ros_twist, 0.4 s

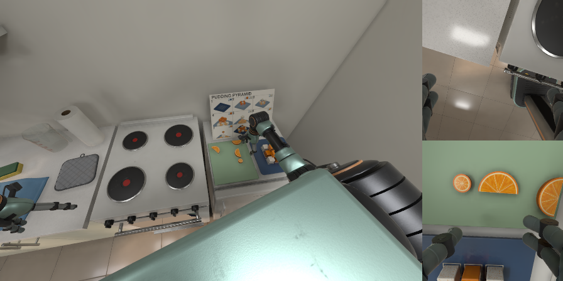R 458 -426 80, 0 0 -100, 99 -16 0, 72, tips 0 -45 145, 12 44 147, -12 44 147. L 420 457 244, 0 0 -100, 0 -100 0, 126, tips 0 75 145, 12 -74 147, -12 -74 147. Base. Head -24 54. Camera 120 -29 790, 54 -24 -81, -41 -91 0

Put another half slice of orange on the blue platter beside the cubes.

right_twist: {linear: {x: 0.028, y: 0.066, z: -0.061}, angular: {x: -0.01, y: -0.01, z: 0.06}}
right_gripper: {position: 0.072}
right_thumb: {thumb_x: 0.000, thumb_y: 0.000, thumb_z: 0.000}
right_index: {index_x: 0.000, index_y: 0.000, index_z: 0.000}
right_middle: {middle_x: 0.000, middle_y: 0.000, middle_z: 0.000}
left_twist: {linear: {x: 0.000, y: 0.001, z: -0.001}, angular: {x: 0.00, y: 0.00, z: 0.00}}
left_gripper: {position: 0.126}
left_thumb: {thumb_x: 0.000, thumb_y: 0.000, thumb_z: 0.000}
left_index: {index_x: 0.000, index_y: 0.000, index_z: 0.000}
left_middle: {middle_x: 0.000, middle_y: 0.000, middle_z: 0.000}
cmd_vel: {linear: {x: 0.000, y: 0.000}, angular: {z: 0.000}}
head: {pan: 0.00, tilt: 0.00}
